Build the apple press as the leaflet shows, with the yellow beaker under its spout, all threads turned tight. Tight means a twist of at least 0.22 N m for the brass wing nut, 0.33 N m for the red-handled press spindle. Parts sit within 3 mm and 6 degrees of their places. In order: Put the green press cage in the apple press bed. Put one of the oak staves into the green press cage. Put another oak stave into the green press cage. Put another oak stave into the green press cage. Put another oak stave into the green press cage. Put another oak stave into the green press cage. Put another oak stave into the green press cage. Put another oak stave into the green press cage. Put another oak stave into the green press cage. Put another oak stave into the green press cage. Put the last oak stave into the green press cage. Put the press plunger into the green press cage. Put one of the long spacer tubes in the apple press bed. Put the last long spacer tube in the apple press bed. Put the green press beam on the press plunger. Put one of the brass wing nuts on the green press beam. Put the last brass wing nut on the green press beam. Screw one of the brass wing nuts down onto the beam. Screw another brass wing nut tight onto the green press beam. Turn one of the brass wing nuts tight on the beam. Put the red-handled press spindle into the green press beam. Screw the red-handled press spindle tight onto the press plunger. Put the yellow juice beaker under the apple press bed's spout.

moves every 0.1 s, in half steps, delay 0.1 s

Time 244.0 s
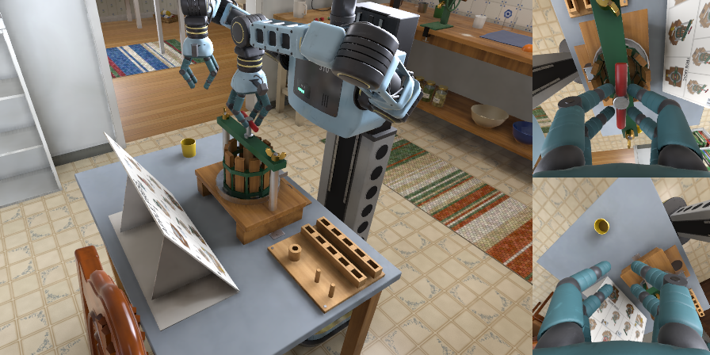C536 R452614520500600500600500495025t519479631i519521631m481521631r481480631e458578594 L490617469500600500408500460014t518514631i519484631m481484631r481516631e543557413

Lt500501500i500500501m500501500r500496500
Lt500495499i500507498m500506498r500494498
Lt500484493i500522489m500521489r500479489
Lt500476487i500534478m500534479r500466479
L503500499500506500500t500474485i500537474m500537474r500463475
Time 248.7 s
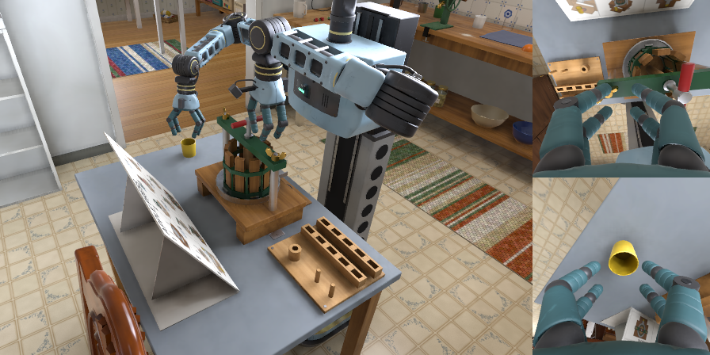C536 R435667537496598479598500481054t519465631i519535631m481535631r481465631e475599613 L501614447500600500455500589026t519521631i519479631m481479631r481521631e558571397

hold
R503498499
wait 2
R506518497
R507538495
R506556497
R505558498
R504552500
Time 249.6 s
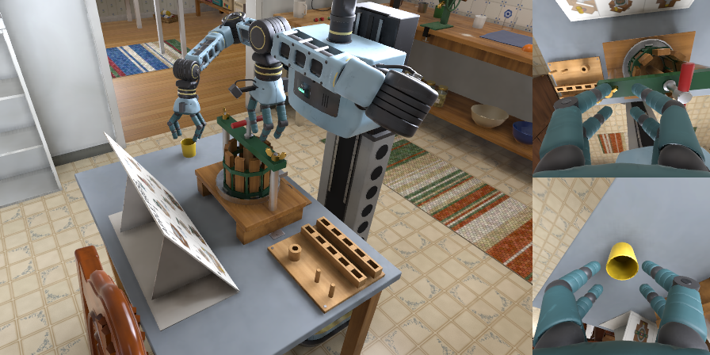C536 R435671536496598480598500481054t519465631i519535631m481535631r481465631e474598612 L501614447500600500455500589026t519521631i519479631m481479631r481521631e558571397

R504540500
R503526499
hold
hold
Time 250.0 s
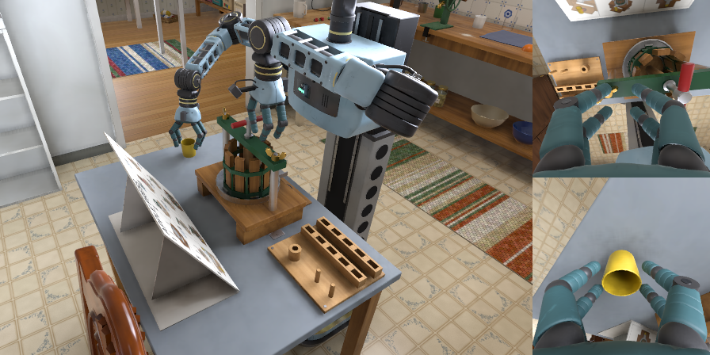C536 R436678536496598479598500481054t519465631i519535631m481535631r481465631e472598611 L501614447500600500455500589026t519521631i519479631m481479631r481521631e558571397

hold
hold
Rt500506500i500494500m500494500r500506500
Rt500512500i500488500m500488500r500512500
Rt500512500i500488500m500488500r500512500
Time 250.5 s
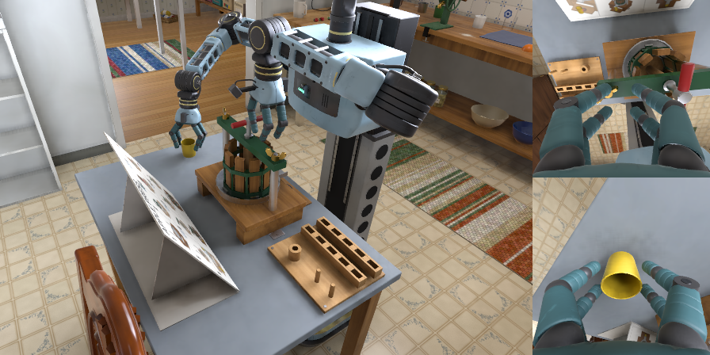C536 R435679536496598479598500481052t519466631i519535631m481534631r481466631e472598611 L501614447500600500455500589026t519521631i519479631m481479631r481521631e558571397

Rt500512500i500488500m500488500r500512500
Rt500502499i500497499m500497499r500503499
Rt500504498i500493498m500493498r500506498
R503496499t500504498i500491497m500492497r500507498
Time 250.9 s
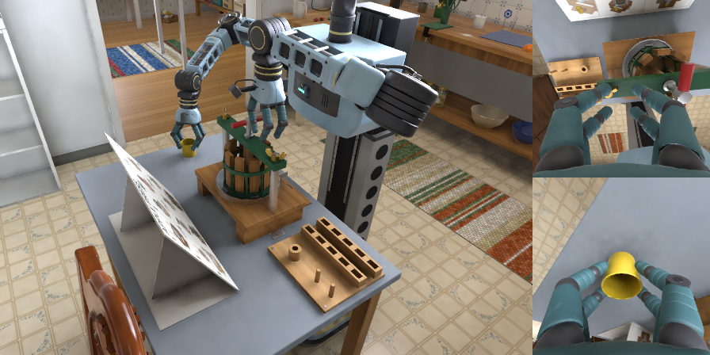C536 R435679536496598479598500481033t519476632i519525632m481525632r481476631e472598611 L501614447500600500455500589026t519521631i519479631m481479631r481521631e558571397

R503482499i500492497
R503468499i500493498m500493498r500506498
R502462501
R503464499
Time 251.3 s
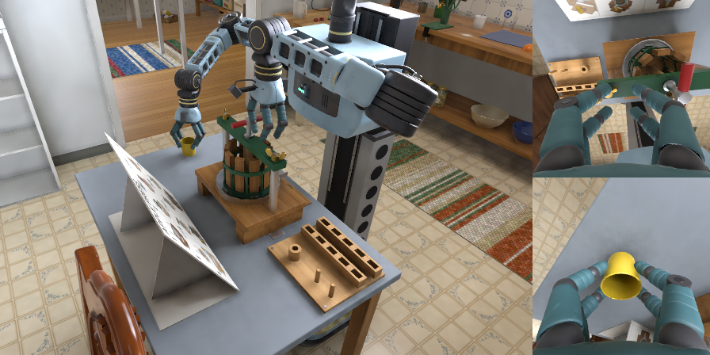C536 R435678536496598479598500481032t519476631i519524631m481524630r481476631e472598611 L501614447500600500455500589026t519521631i519479631m481479631r481521631e558571397

R503474499
Rt500506498i500492498m500493498r500508498
Ri500491498m500491498r500509498
Rt500507498i500489497m500490497r500511497
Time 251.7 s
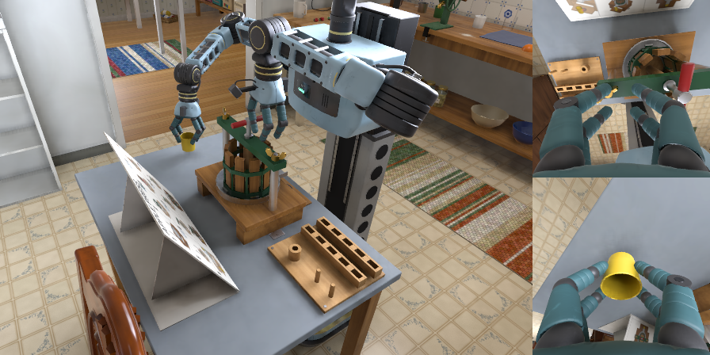C536 R436673536496598479598500481032t519476631i519524631m481524630r481476630e473598612 L501614447500600500455500589026t519521631i519479631m481479631r481521631e558571397

hold
hold
B497501500
B487506500
B473512500
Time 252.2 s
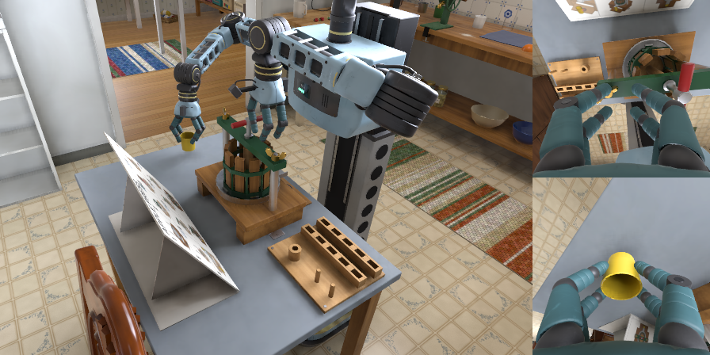C536 R436673536496598479598500481031t519477630i519524631m481524630r481476630e474598612 L501614447500600500455500589026t519521631i519479631m481479631r481521631e558571397

B460517500
B450521500
Rt499505499i500491498m500492498r500508498 B445524501
Rt499504500i500493499m500494499r500506499 B444524501
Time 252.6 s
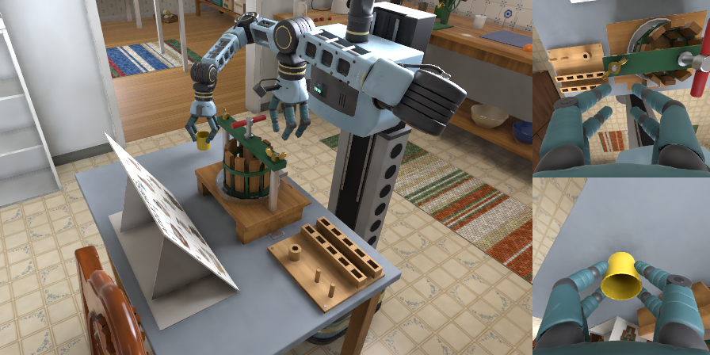C536 R452673539496598479598500481031t519477630i519524631m481524630r481476630e490598616 L518613451500600500455500589026t519521631i519479631m481479631r481521631e574571400

B448522500
Rt500504499 B455519500
Ri500493498 B466515500
B479509500
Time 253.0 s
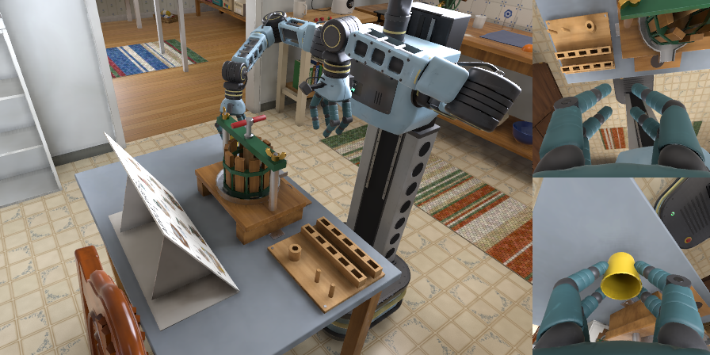C536 R476673543496598479598500481032t519476631i519524631m481524631r481476631e513598619 L542613455500600500455500589026t519521631i519479631m481479631r481521631e597571405

B491505500
B493511500
R496502500 B485523500
B476536500
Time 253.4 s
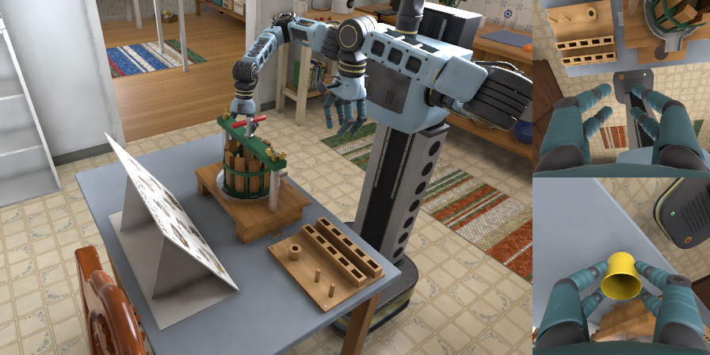C536 R482673544496598479598500481032t519476631i519524631m481524631r481476631e520598620 L548614456500600500454500589026t519521631i519479631m481479631r481521631e605571405

B470544500
B469545500
B472540499
B480529499
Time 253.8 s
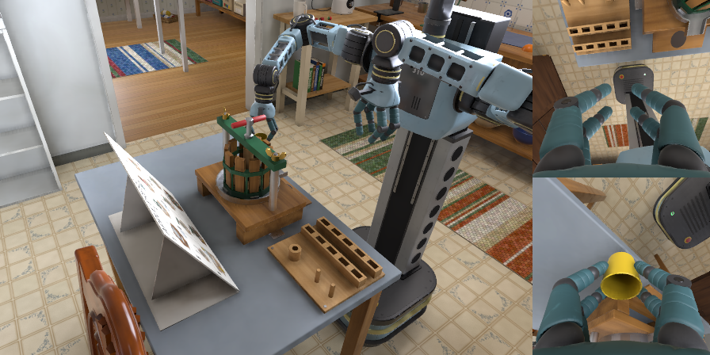C536 R502672536495598479598501481032t519476631i519524631m481524631r481476631e539598613 L568613447500600500454500589026t519521631i519479631m481479631r481521631e624571397

B490515500
hold
hold
hold
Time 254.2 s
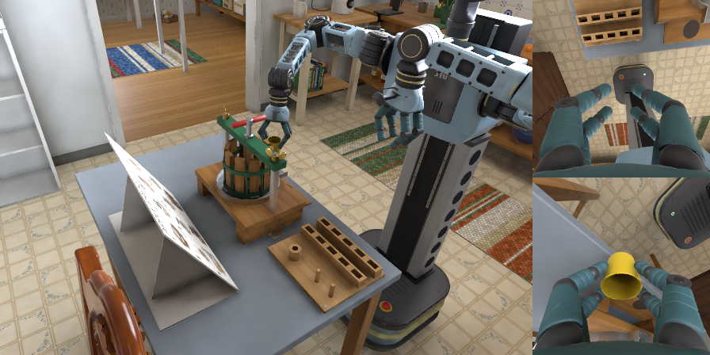C536 R511673533496598480598500481032t519476631i519524631m481524631r481476631e548598609 L577614444500600500454500589026t519521631i519479631m481479631r481521631e632571394

hold
hold
hold
hold
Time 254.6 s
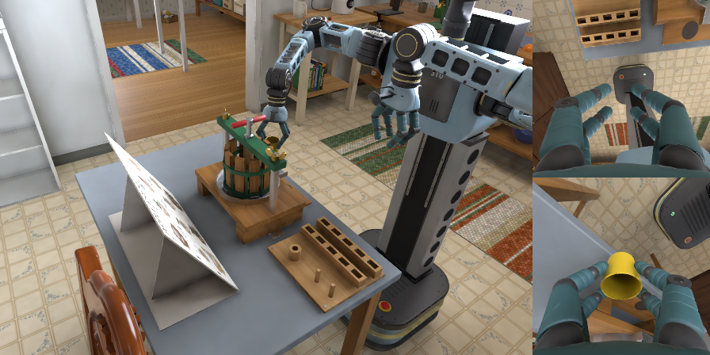C536 R510673533496598479598500481032t519476631i519524631m481524631r481476631e548598609 L576614444500600500454500589026t519521631i519479631m481479631r481521631e632571394

hold
R513498475500514500500
R528496447500532500500
R545496410500550500500
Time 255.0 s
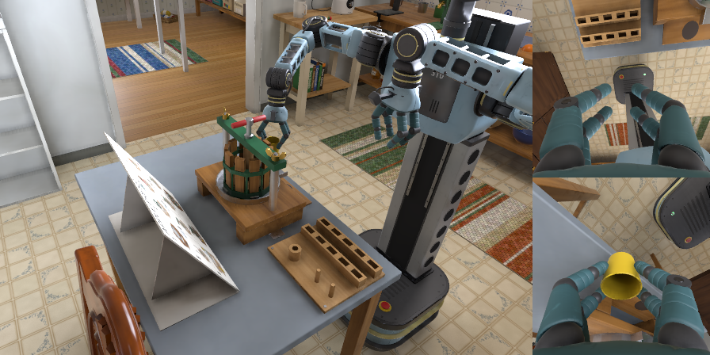C536 R510673533496598479598500479032t519476631i519524631m481524631r481476631e547598609 L575614444500600500454500589026t519521631i519479631m481479631r481521631e632571394

R556496385500566500500
R562498368498574499500t500506499i500491498m500491498r500509498
R565496363498578499500i500490497m500490497r500510497e394484370
R566496365498578499500t500507498i501489497r501511497e402484351
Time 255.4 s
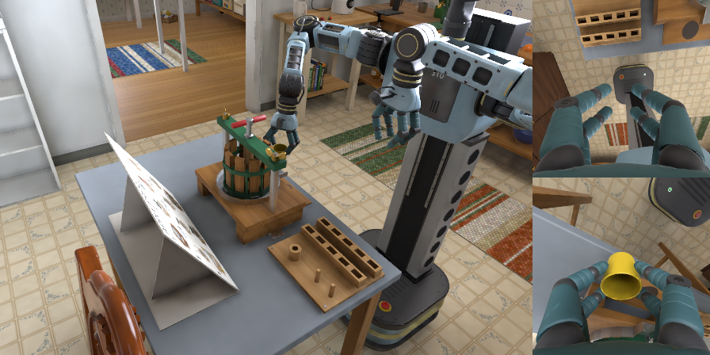C536 R517673518490598483587501452032t519476631i519524631m481524631r481476631e536596599 L576614444500600500455500589026t519521631i519479631m481479631r481521631e632571394

R563498375497572501500m501490497e417488348
R550508404497556501500
R533518436497538501500
R518518466
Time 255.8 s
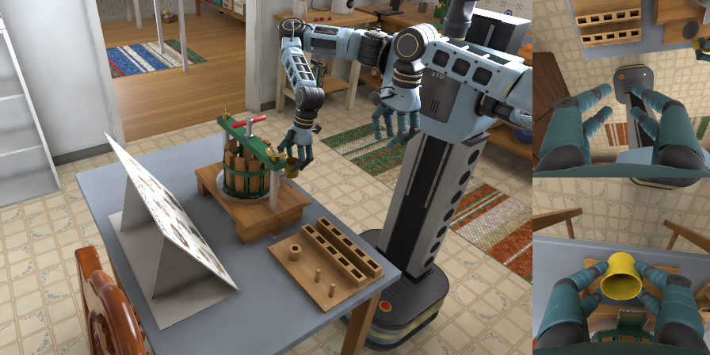C536 R526673498484598488563501422031t519477630i519524631m481523630r481476631e523594577 L576614444500600500455500589026t519521631i519479631m481479631r481521631e632571394

hold
R505504496498504499500t499505499i501491498m501492498r501508498
Rt499503499i501493498m501494498r501506498
Ri501493498m501494498r501506498
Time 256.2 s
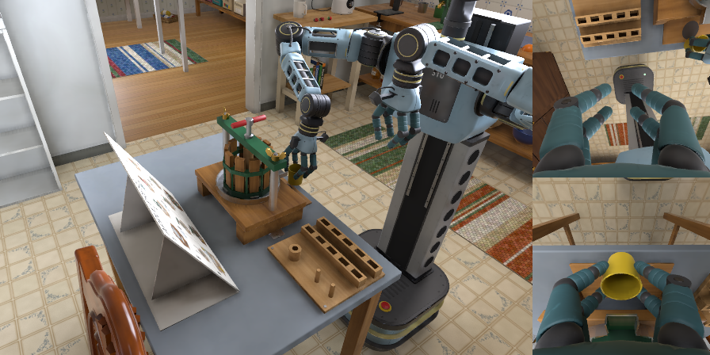C536 R528675494482598489556500417031t519477630i519524631m481523630r481476631e521596571 L576614444500600500455500589026t519521631i519479631m481479631r481521631e632571394

Ri501494498m501494498r501506498
Ri501494498r501506498
hold
R501500503
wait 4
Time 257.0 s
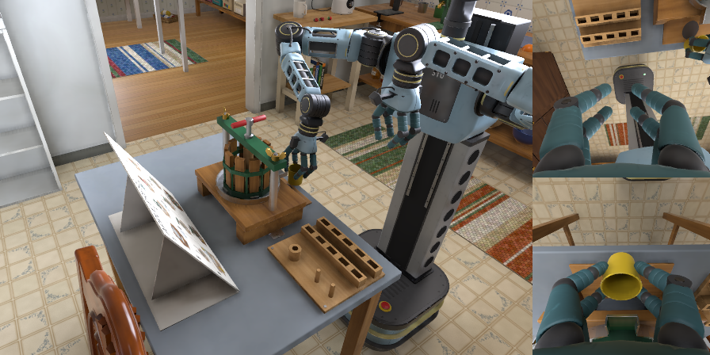C536 R528675494483598488556500417032t518476630i519524630m481524630r481476630e521596571 L576614444500600500454500589026t519521631i519479631m481479631r481521631e632571394

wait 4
R485500490
R468502479501500498500
R453502469
R449504464
R457510471
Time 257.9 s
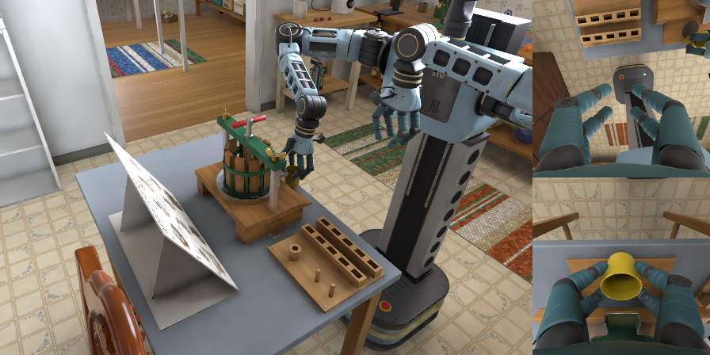C536 R524676492483598489556500417032t518476630i519524630m481524630r481476630e520596569 L576614444500600500455500589026t519521631i519479631m481479631r481521631e632571394

R468514479
R483514489t500506499i501492498m501492498r501508498
Rt500505499i501493498m500493498r500507498
Rm500494499r500506499
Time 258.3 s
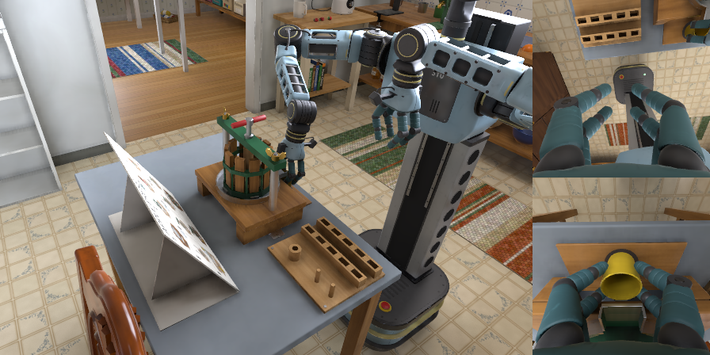C536 R518678488484598489556500417032t518476630i519524630m481524630r481476630e520597565 L576614444500600500455500589026t519521631i519479631m481479631r481521631e632571394

R500500500
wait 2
Rt500502499i500497499m500497499r500503499
Rt500499500i500499500m500500499r500500499
Rt500498500i500502500m500502500r500498500
Rt500496500i500504500m500504500r500496500
